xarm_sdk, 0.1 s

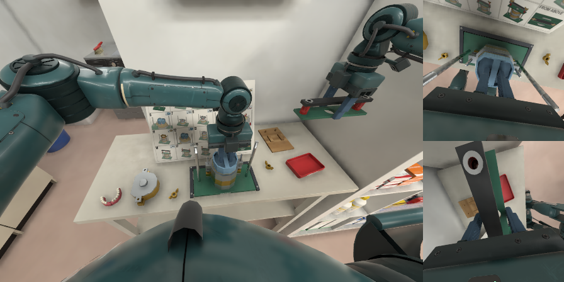R 447 -426 245, 0 -1 -100, -100 1 0, 52. L 380 -88 142, 0 1 -100, -1 -100 -1, 19. Base. Head -7 46. Camera 110 -11 500, 69 -9 -72, -12 -99 0
right.set_servo_cartesian([447.2, -426.3, 245.2, 180.0, -0.7, -90.9])
right.set_gripper_position(400)
left.set_servo_cartesian([379.6, -88.3, 142.1, -179.4, 0.2, -0.7])
left.set_gripper_position(148)
base.move(0.0, 0.0, 0.0)
head.move(-7.1, 45.7)

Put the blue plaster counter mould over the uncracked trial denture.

right.set_servo_cartesian([446.7, -425.6, 249.3, 180.1, -0.7, -90.9])
right.set_gripper_position(306)
left.set_servo_cartesian([379.4, -87.6, 143.2, -179.5, 0.1, -0.7])
left.set_gripper_position(233)
base.move(-0.1, 0.0, 0.0)
head.move(-6.9, 45.6)
